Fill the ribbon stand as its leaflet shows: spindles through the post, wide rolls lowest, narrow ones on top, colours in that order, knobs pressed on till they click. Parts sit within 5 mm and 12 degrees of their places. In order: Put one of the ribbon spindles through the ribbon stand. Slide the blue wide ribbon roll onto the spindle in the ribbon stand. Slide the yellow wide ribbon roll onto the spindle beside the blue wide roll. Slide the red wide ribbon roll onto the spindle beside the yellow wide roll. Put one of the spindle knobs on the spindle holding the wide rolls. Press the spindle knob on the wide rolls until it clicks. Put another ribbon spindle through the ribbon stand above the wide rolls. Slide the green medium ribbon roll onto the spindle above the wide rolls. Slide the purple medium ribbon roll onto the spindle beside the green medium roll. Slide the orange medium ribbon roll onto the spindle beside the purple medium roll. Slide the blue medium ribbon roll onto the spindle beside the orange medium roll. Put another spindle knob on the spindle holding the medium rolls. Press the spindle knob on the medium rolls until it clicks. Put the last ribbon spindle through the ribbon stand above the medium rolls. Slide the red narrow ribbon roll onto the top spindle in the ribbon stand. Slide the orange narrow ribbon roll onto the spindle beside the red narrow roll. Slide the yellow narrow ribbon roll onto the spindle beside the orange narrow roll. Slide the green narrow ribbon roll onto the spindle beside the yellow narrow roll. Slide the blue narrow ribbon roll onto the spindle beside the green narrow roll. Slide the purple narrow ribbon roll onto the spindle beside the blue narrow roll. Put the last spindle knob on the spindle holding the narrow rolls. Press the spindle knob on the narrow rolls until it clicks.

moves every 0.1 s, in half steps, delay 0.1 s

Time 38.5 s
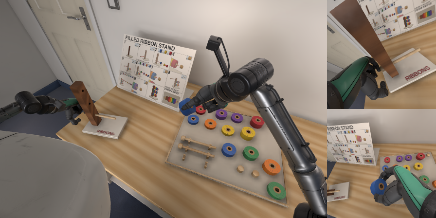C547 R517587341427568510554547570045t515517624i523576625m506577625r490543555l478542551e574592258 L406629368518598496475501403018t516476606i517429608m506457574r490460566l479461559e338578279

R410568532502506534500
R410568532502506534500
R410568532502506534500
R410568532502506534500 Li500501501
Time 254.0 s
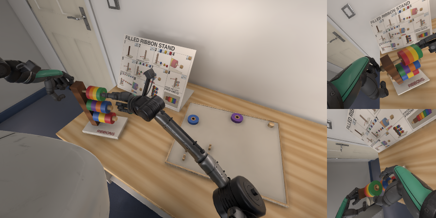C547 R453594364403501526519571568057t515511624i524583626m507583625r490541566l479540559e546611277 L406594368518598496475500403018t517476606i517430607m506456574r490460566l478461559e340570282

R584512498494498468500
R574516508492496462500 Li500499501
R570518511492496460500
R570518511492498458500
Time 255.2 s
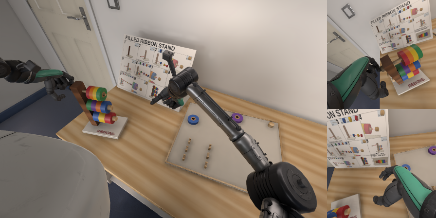C547 R498607368434574515566546560057t515511624i524583626m507583625r490541566l479540559e558589279 L406594368518598496475500403018t517476606i517430607m506456574r490460566l478461559e340570282

R566520511492498460500
R566520511492498460500
R564520509492498460500
R566520509494498460500
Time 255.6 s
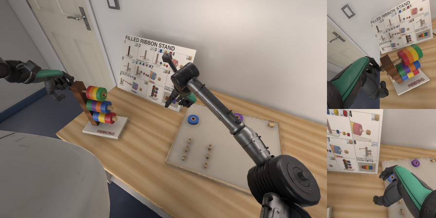C547 R512612370457590509575530559057t515511624i524583626m507583625r490541566l479540559e558585281 L406594368518598496475500403019t517476606i517430607m506456574r490460566l478461559e340570282

R566522509492498460500
R564522509492498460500 Li500500501
R558524509494498462500e496482508
R548530506496498466500
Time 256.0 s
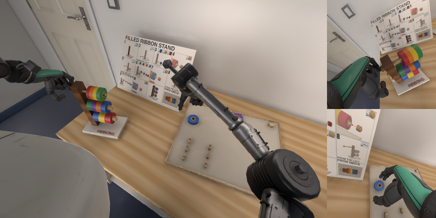C547 R525617371483599503580512559057t515511624i524583626m507583625r490541566l479540559e557582282 L406594368518598496475500403019t517476606i517429608m506456574r490460566l478461559e340570282

R536542506495498472500
R520546503495498480500
R508542500497498488500
R502528500500500492500
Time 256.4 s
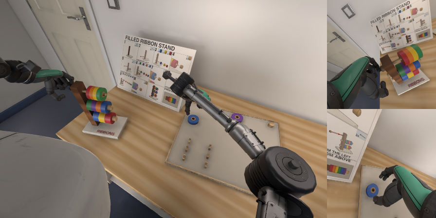C547 R531625372497600500580502560057t515511624i524583626m507583625r490541566l479540559e556582283 L406594368518598496475500403019t517476606i517429608m506456574r490460566l478461559e340570282

Li500500499
hold
hold
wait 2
R500518496
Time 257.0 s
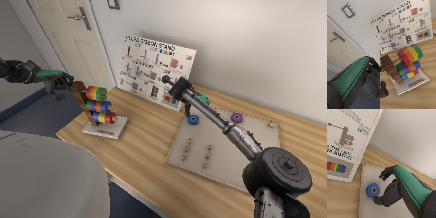C547 R531627372500600500580500560057t515511624i524583626m507583625r490541566l479540559e555584283 L406594368518598496475500403019t517476606i517429607m506456574r490460566l478461559e340570282

R500536492
R500548492
R500546496
R500538498 Li500500501
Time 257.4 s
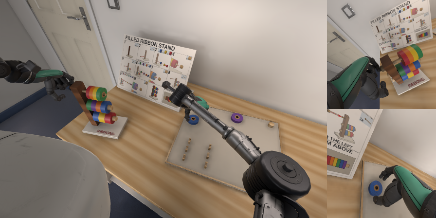C547 R531634371500600500580500560057t515511624i524583626m507583625r490541566l479540559e555586282 L406594368518598496475500403019t517476606i517429607m506456574r490460566l478461559e340570282

R498528498
R500514500
hold
hold
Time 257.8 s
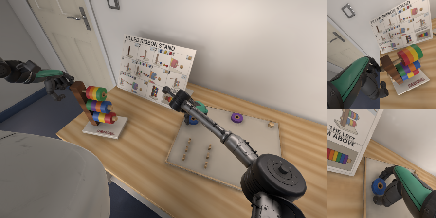C547 R531639371500600500580500560057t515511624i524583626m507583625r490541566l479540559e555589282 L406594368518598496475500403019t517476606i517429608m506456574r490460566l478461559e340570282

hold
Rt500505500i500495500m500495500
hold
Rt500505500i500495500m500495500 Li500500499
Rt500504500i500495500m500495500
Rt500502500i500499500m500499500
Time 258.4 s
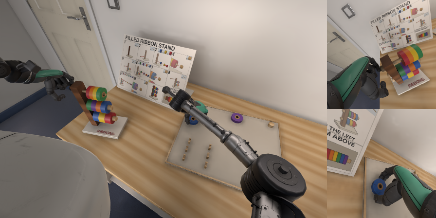C547 R531639371500600500580500560048t515515625i524578626m507578625r490541566l479540559e555589282 L406594368518598496475500403019t517476606i517429608m506456574r490460566l478461559e340570282

Rt501509499i500497499m500497499r500500498l500500499
Rt501516498i499494499m499494499r500500497l500500497
Rt501517497i499492499m499493498r500500497
R500488498500500504500t501518497i499490499m500491498r500500497l501500498
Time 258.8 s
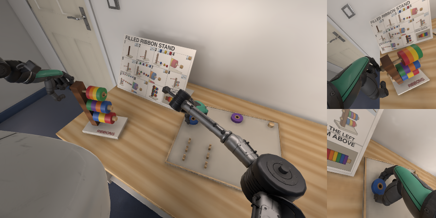C547 R531639371500600500580500560046t515517624i524577625m506577625r490541564l479540557e555589282 L406594368518598496475500403019t517476606i517429607m506456574r490460566l478461559e340570282

R502466498500500508500m500490498r500500497l501501498e510482496
R500440498501500514500r500500497l501501498e516474495 Li500500501
R492420498505502520500m500491498r500500497l500500498e518472493
R476422495507502528500l500500498
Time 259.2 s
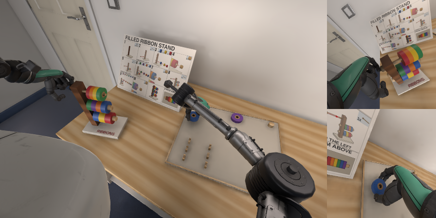C547 R530629370491600502580506560045t515517624i524576626m506576625r490540560l479540554e558585281 L406594368518598496475500403019t517476606i517429608m506456574r490460566l478461559e340571282

R458440494506502534500r500501497l500500498
R442460491506502536500 Li500501500
R436470491506502538500l500501498
R434472491506502538500r500501498
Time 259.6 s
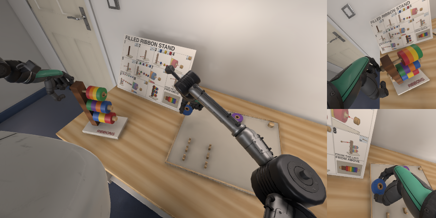C547 R519619369467594507578522559045t515517624i524576626m506576625r490541557l479541552e559585279 L406594368518598496475500403018t517476606i517430608m506456574r490460566l478461559e340571282

R436472491506502538500
R434472491508502538500e504512492 Li500500499
R434472489508502538500e504512492
R434474489508502540500
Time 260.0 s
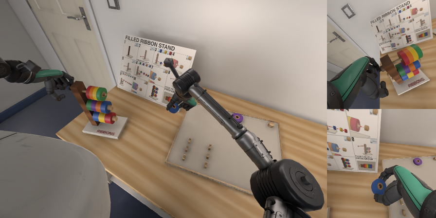C547 R505613368444582513571539559045t515517624i524576626m506576625r490542556l478541551e560588278 L406594368518598496475500403018t517476606i517430607m506456574r490460566l478461559e340570282

R434474489506502540500
R434474491506502538500
R432472491508502538500
R432474491508502538500
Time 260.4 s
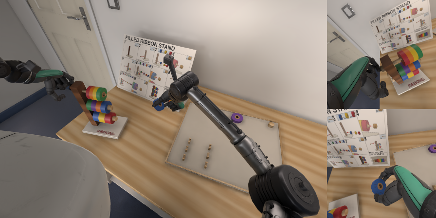C547 R493608367427566517561552560045t515517624i524576626m506576625r490542556l478541551e559591277 L406594368518598496475500403018t517476606i517430607m506456574r490460566l478461559e340570282

R432474489508502538500
R432476489508500538500e492526494 Li500499500
R432474491508502540500
R432474491508502540500 Li500500501
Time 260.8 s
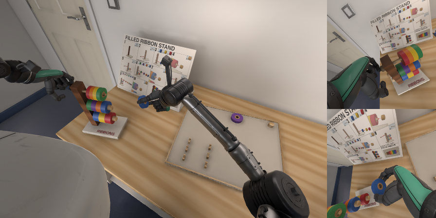C547 R478603365413544521546562563045t515517624i524576626m506576625r490542556l478541551e558597276 L406594368518598496475500403019t517476606i517429607m506456574r490460566l478461559e340570282

R432476491508502538500
R434476491506502536500
R438478491506502534500
R444480491507502530500
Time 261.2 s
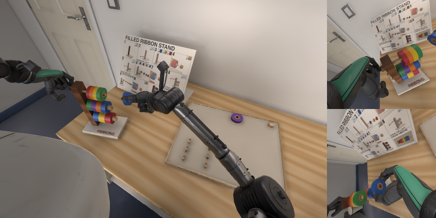C547 R463596364404516525529570566045t515517624i524576626m506576625r490542556l478541551e552606276 L406594368518598496475500403019t517476606i517430608m506456574r490460566l478461559e340570282

R452484494505500526500
R458488496503500520500e482516503
R468494502503500512500 Li500500499
R476496503
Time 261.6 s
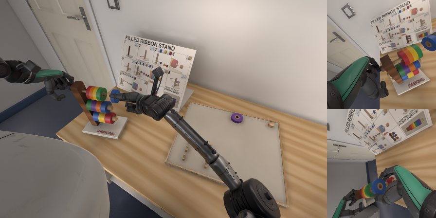C547 R454593363403502525519571568045t515517624i524576626m506576625r490542556l478541551e548609276 L406594368518598496475500403019t517476606i517430608m506456574r490460566l478461559e340570282

hold
hold
hold
Rt500517497r499501500
hold
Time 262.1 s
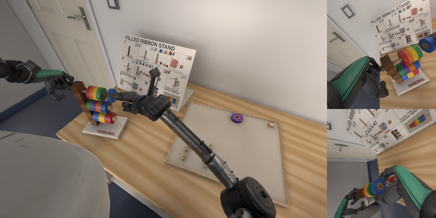C547 R453593363403501525519571568045t515517624i524576626m506576625r490542556l478541551e547610277 L406594368518598496475500403019t517476606i517429607m506456574r490460566l478461559e340570282

hold
R494502502500502504500 Li500500501
R488502503
R484502503502502504500
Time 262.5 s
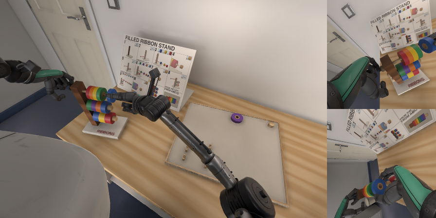C547 R452594364404499526518571568045t514517624i524576626m506576625r490543556l478541551e546610277 L406594368518598496475500403019t517476606i517429608m506456574r490460566l478461559e340570282

R486500503502502504500
R488502503
R490500504
R490498502 Li500500499
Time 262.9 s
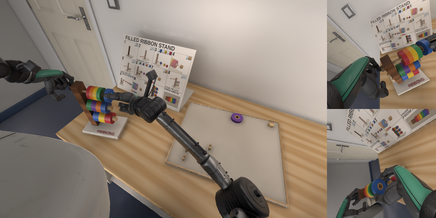C547 R449594365404498527517571568045t514517624i524576626m506576625r490543556l478541551e544611277 L406594368518598496475500403019t517476606i517429608m506456574r490460566l478461559e340570282

R488498501
R482498503
R476498507
R474498507
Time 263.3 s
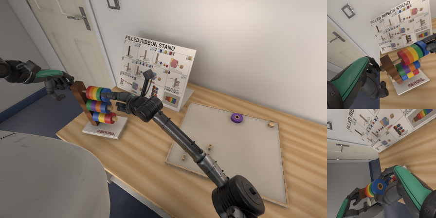C547 R446594366404498527517571568045t514517624i524576626m506576625r490543556l478541551e541611279 L406594368518598496475500403019t517476606i517429607m506456574r490460566l478461559e340570282

R476498505
hold
R494498500
Li500500501
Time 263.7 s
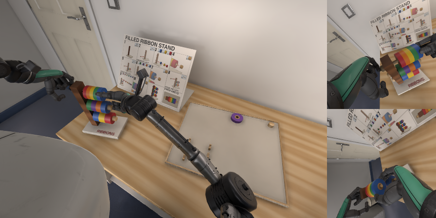C547 R442594366404498527517571568045t514517624i524576626m506576625r490543556l478541551e538611281 L406594368518598496475500403019t517476606i517429607m506456574r490460566l478461559e340570282

hold
hold
Rt501509499i499495499m500495499
R502500500t500499500i500499500m500499500
Ri500501500m500501500
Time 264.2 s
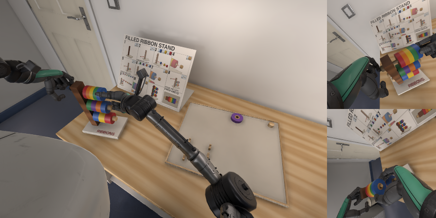C547 R442594366404498527517571568047t514515625i524576625m506577625r490543556l478541551e538611281 L406594368518598496475500403019t517476606i517429608m506456574r490460566l478461559e340570282

Rt500499500i500502500m500502500
Rt500499500i500503500m500503500 Li500500499
Rt500498500i500503500m500503500
Rt500496500i500505500m500504500r500500503l500500502
